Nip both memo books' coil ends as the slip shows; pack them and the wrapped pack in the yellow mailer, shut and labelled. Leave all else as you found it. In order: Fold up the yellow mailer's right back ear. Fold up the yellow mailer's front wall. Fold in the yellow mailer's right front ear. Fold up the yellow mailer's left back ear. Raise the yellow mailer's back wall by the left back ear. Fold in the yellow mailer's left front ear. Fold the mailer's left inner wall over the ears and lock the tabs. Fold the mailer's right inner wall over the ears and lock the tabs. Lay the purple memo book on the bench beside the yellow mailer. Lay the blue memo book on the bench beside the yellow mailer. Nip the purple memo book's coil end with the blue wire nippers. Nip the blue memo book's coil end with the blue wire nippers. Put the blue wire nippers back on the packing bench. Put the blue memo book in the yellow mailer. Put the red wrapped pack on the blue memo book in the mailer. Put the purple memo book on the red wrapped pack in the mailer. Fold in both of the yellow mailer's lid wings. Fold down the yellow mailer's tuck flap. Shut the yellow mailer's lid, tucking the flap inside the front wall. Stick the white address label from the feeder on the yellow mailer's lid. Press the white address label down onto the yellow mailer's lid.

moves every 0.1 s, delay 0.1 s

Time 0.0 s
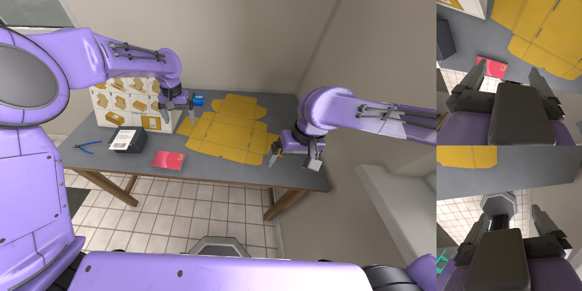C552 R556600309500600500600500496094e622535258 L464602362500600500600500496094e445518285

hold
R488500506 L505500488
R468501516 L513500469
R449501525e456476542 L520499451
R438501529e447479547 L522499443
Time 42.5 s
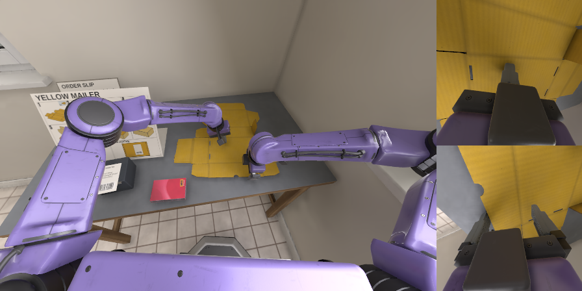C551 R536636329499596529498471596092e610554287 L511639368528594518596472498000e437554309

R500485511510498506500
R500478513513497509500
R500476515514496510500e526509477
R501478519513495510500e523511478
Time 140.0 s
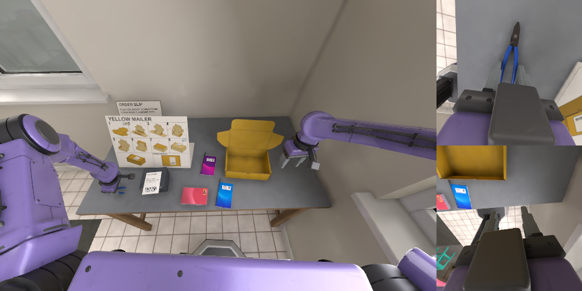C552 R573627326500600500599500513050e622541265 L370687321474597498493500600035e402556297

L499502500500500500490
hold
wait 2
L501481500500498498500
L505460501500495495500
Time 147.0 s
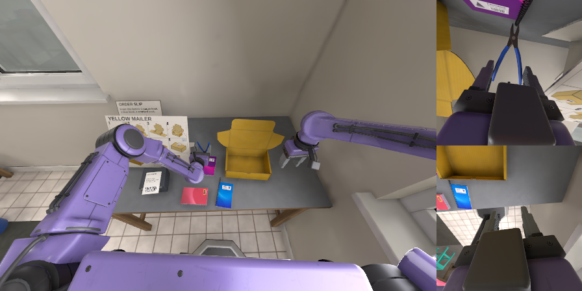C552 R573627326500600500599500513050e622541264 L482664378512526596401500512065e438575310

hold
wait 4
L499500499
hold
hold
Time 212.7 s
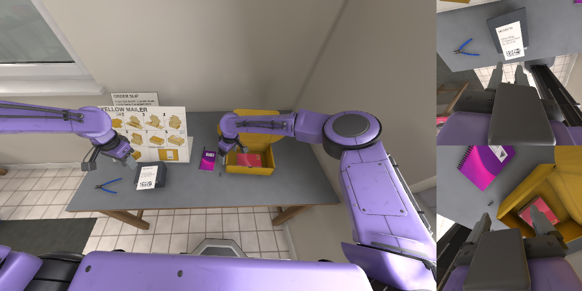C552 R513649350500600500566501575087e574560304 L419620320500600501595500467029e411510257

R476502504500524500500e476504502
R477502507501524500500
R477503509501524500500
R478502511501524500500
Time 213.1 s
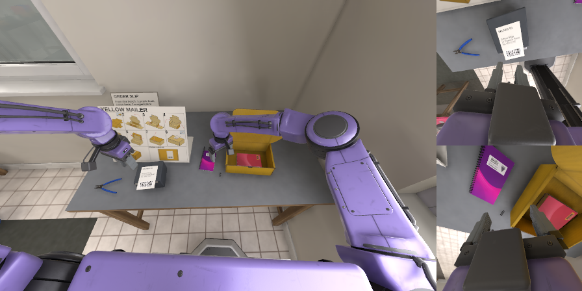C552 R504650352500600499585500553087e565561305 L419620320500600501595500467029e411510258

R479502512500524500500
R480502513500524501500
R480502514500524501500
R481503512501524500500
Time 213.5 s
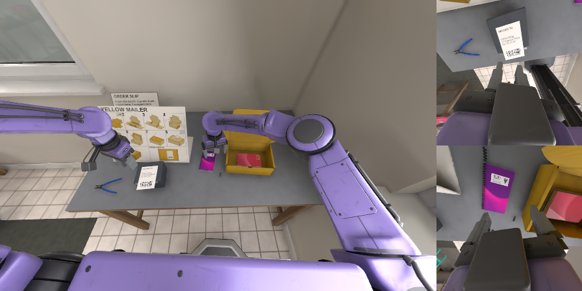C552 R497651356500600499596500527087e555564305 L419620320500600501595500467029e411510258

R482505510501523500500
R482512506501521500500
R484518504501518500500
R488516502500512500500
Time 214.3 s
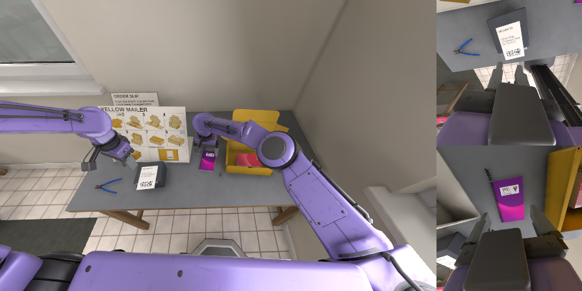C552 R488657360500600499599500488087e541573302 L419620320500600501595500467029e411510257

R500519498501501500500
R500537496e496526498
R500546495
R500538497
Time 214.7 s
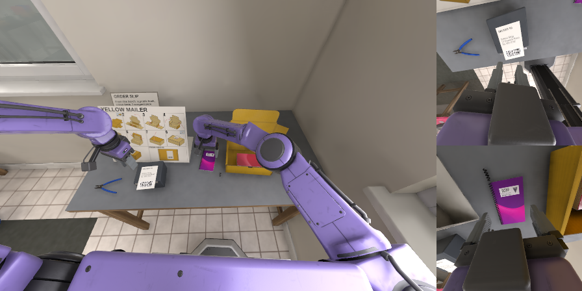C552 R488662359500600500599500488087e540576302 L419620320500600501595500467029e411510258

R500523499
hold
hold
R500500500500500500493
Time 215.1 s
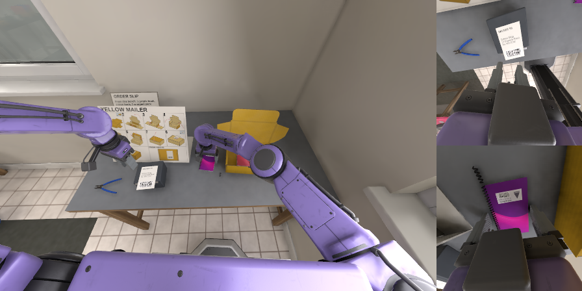C552 R487672358500600500599500487087e538584300 L419620320500600501595500467029e411510257

hold
hold
hold
R500500500500500500492
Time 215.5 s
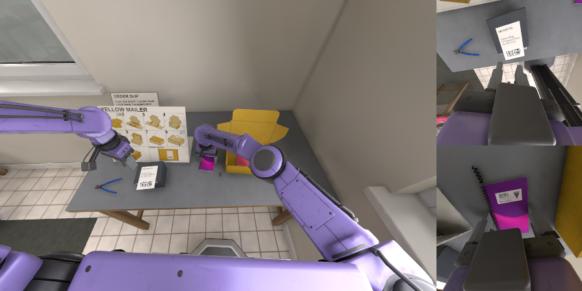C552 R487672358500600500599500487080e538584300 L419620320500600501595500467029e411510257

hold
hold
hold
R500490500500500500493
R500480500500500500504
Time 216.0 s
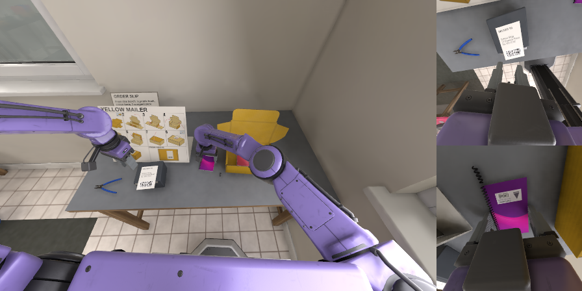C552 R487672358500600500599500487078e538585300 L419620320500600501595500467029e411510258

R501471500
R501472499
R500480499
hold
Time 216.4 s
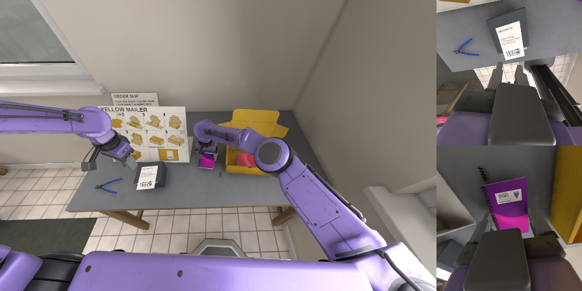C552 R488665358500600500599500487078e541577302 L419620320500600501595500467029e411510257

hold
R500499500
hold
hold
hold
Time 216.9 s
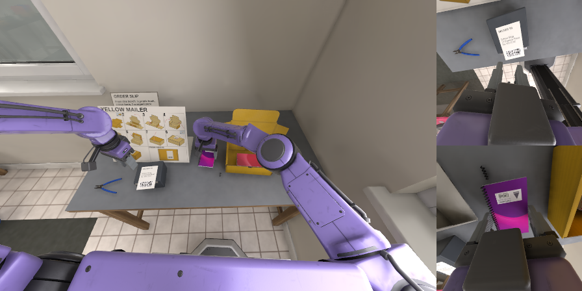C552 R488662358500600500599500487078e541576302 L419620320500600501595500467029e411510257

hold
R500485500500496500500
R500471500500491500500
R502462500500485500500
R505466499500480500500
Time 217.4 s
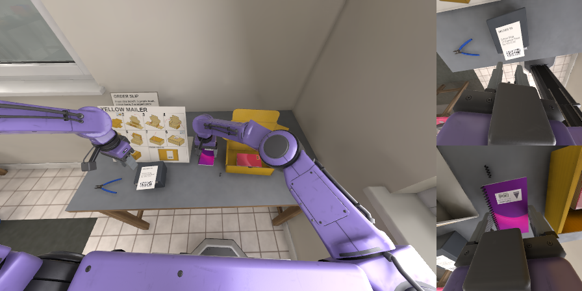C552 R487656358500600500600500493078e542573302 L419620320500600501595500467029e411510257

R509472498500478500500e519482504
R514476497500477500500
R519480492499477500500
R524484486499477500500
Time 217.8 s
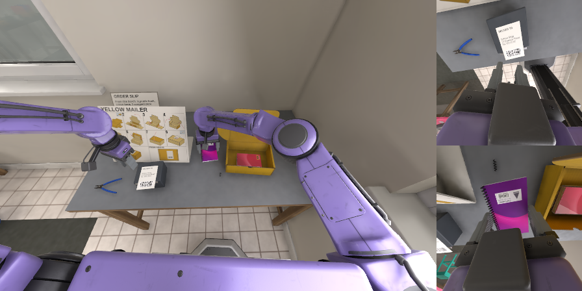C552 R491647358500600501598500519078e548565303 L419620320500600501595500467029e411510257

R526489481499477500500
R528493480499477500500
R528496483499477500500
R529498487499477500500e534494499
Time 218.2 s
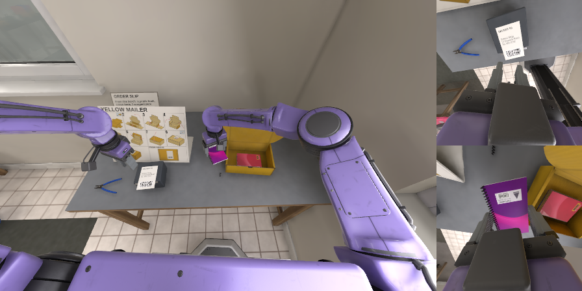C552 R499643352499600500589500545078e560558304 L419620320500600501595500467029e411510258

R529499492500477499500e532498498
R529499494500477499500
R528499496500477500500
R528498497499478500500
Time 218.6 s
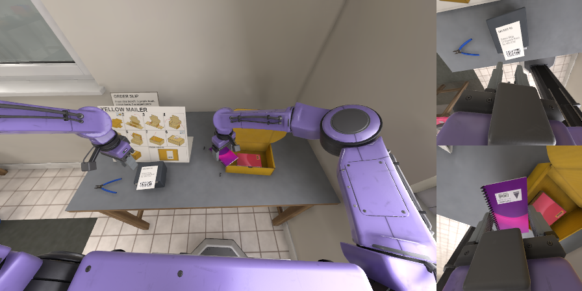C552 R509642349500600500574500568078e571556303 L419620320500600501595500467029e411510257

R529499498499478500500
R529499498500477499500
R529499500500477499500e527505494
R529498502500477499500
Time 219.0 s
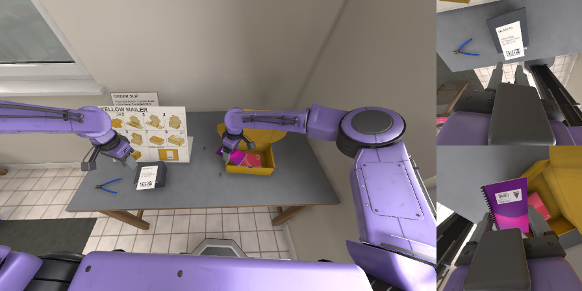C552 R519642349500600500553500585078e581556302 L419620320500600501595500467029e411510257

R529498506500478500500
R529498510500477500500
R528499514500477500500
R529502515500478500500
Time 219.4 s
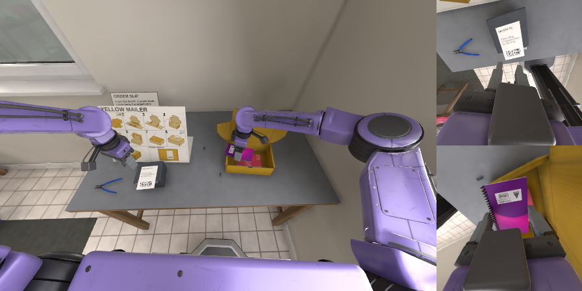C552 R529641351500600500528500596078e589558300 L419620320500600501595500467029e411510257

R532512512500483500500e517516496
R535525508500489500500e519520495
R528542506e510525499
R517552506e500529503
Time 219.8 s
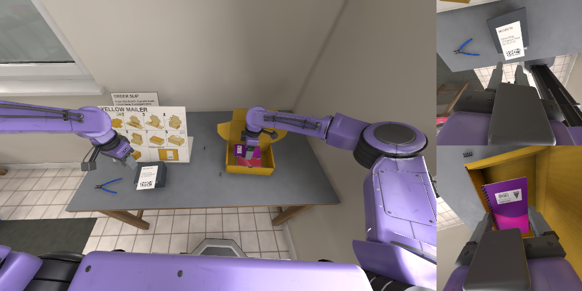C552 R540646355500600499509501600078e595563298 L419620320500600501595500467029e411510257

R507547504
R501533502
R500520500
R500514500501499500510
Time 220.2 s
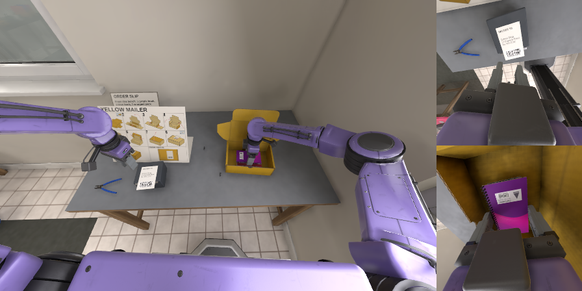C552 R543661356500600499508501600078e595571299 L419620320500600501595500467029e411510257

R500509499500499500505
hold
hold
hold
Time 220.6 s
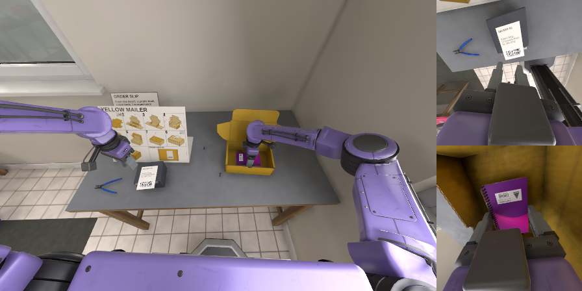C552 R542664356500600499507501600083e593573300 L419620320500600501595500467029e411510258

hold
R500500500500500500511
hold
hold
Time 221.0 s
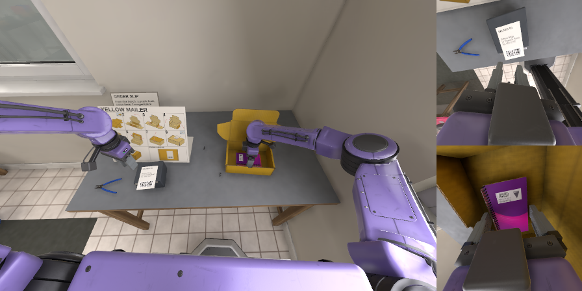C552 R542664356500600499507501600094e593573300 L419620320500600501595500467029e411510258

hold
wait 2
R501478500 L512486501500503500500e543484502
R503457499500500500491 L526474503500507500503e584475502
R511441499501501502500 L544475507502514500500e588477503
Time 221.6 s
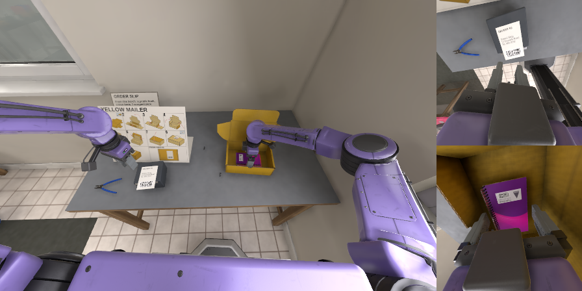C552 R543663356500600499507501600094e594573300 L419620320500600500594500467029e413509258

R522442496500501503485 L557488509503518499500e557491504
R533447494500500504500 L562503510503521498500e525500508
R538453493500500505490 L559510510503522497503e512503511
R544458492500500505500 L558512511503523497500
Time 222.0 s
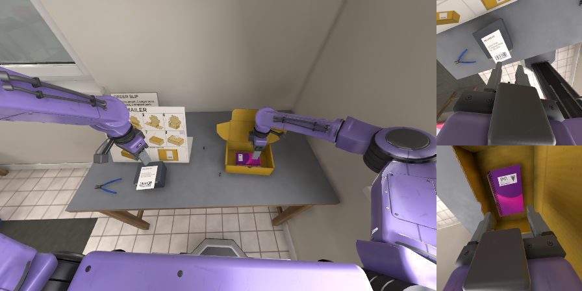C552 R547644356497600500508500600074e601563295 L435614323500600503587501450032e435503259

R548460492500500505488 L560512510503523497500
R552461491500500505500e534494467 L562510511503523497500
R552462492500500506490e531497467 L562510513503523496500
R551463496499500506500e525499471 L560506521502523496500
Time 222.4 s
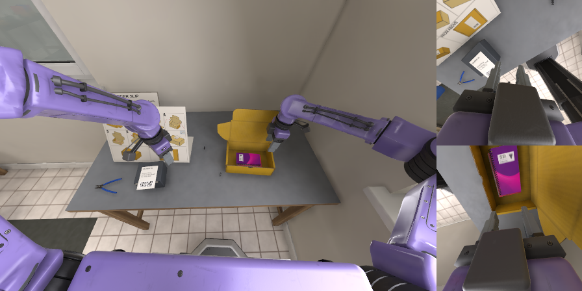C552 R564629353491600501508499600052e615559284 L456618327504600505571501429035e440505265

R548464503499500505500e517498478 L557502529502522496504
R542470520499500505500 L552494538502522496500
R535477537500500505500 L547487544502522496500
R525486552500500505500 L540480550502522496500
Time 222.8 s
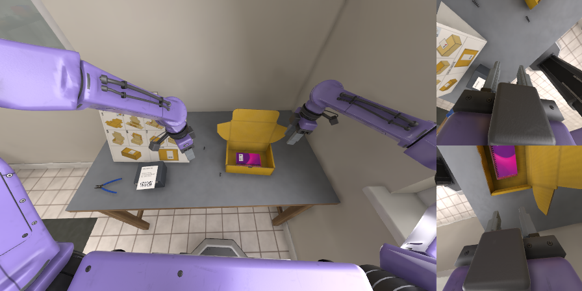C552 R580617354484599501508500600042e622558276 L475619335509599505550500413039e444510274

R517492556 L534477554502522496500
R508496542500500502500 L529476555502522495500
R503498523 L527479555501522495500
L527490554501522496500
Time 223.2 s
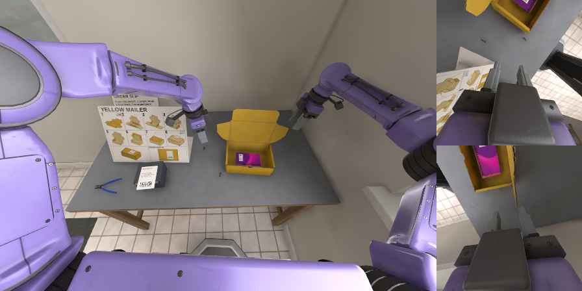C552 R587613370479598500508501600042e611558287 L488612352514599504525500403039e444518285

L528503553501521496500
L528515552501519497500
L525520550501515497500
L517517536501509498500
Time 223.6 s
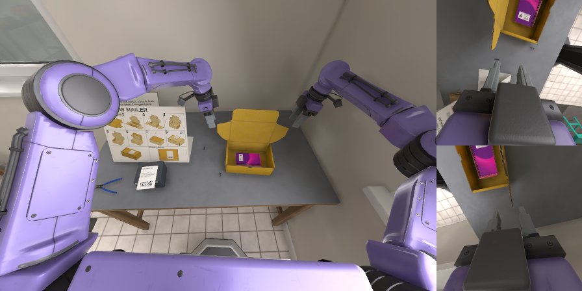C552 R587613372479598501508500600042e610559289 L497611371519598499500499400039e449535300

hold
hold
hold
L500499499501500500500
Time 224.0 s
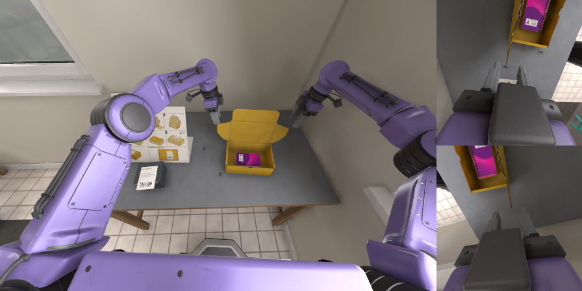C552 R587613372479598501508501600042e610559288 L502615379521598498492499400039e455549305

hold
hold
hold
hold
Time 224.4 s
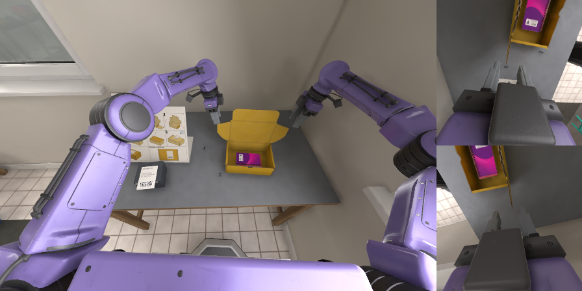C552 R587613372479598501508501600042e610559288 L502615379521598499492500400039e455549305

R499499499
R499499499 L499500500
hold
hold
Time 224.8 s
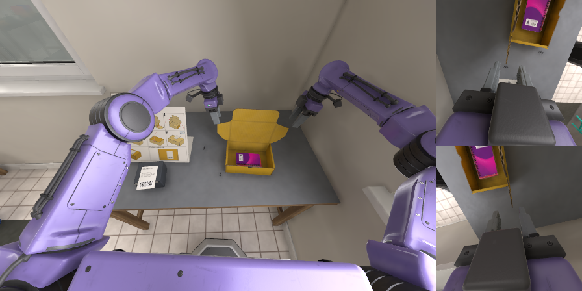C552 R587613372479598501508501600042e610559288 L502615379521598499492500400039e455549305

hold
hold
Le496503502
Le490507504
L500500500e485511506
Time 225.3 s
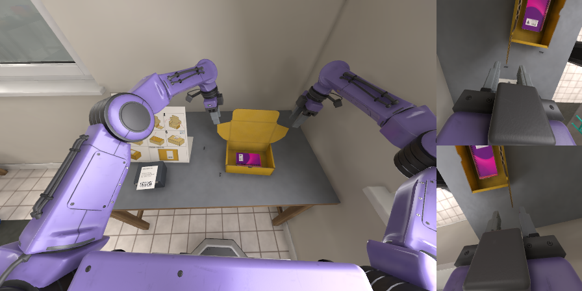C552 R587613372479598501508501600042e610558288 L502615379521598499492500400039e455549305

R499500500 Le484513507
Le485515507
Le486517507
Le488518506
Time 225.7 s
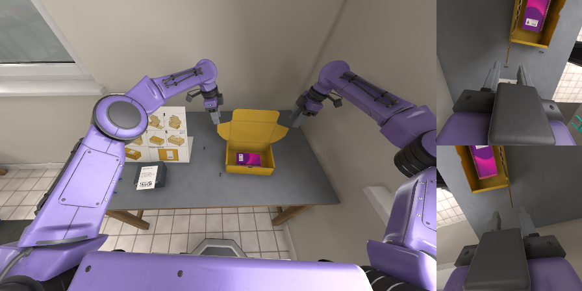C552 R587613372479598501508501600042e610558288 L502615379521598498492500400039e450553307

Le489518505
Le491520505
Le493522505
Le495523504
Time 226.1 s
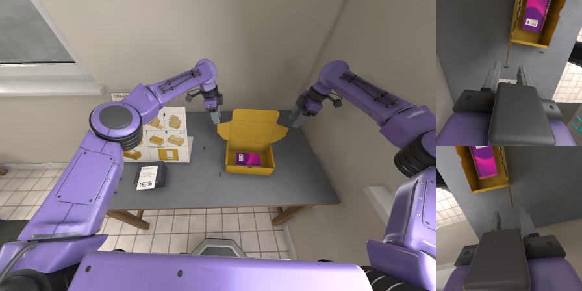C552 R587613372479598501508501600042e610558288 L502615379521598498492500400039e446559309

L500500500e497523503
Le500523503
Le500523501
L500500500
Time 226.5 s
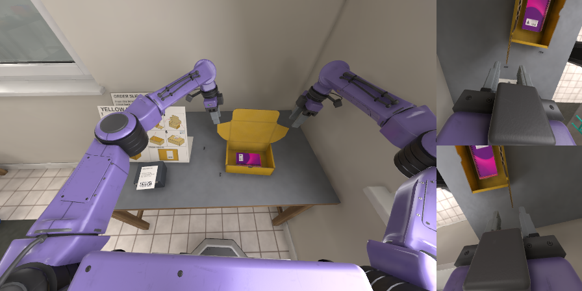C552 R587613372479598501508501600042e610558288 L502615379521598498492500400039e444567310

Le501510500
hold
hold
hold
